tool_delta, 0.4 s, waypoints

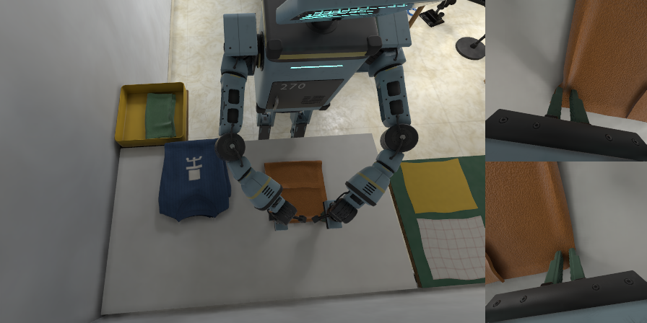R 162 1078 133, 1 100 2, 5 2 -100, 13. L 373 1078 141, -1 100 2, -5 -2 100, 15. Base. Camera 1114, 1 94 35, 100 -1 0

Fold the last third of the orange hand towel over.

R498495504500500500493 L499506504500499500490
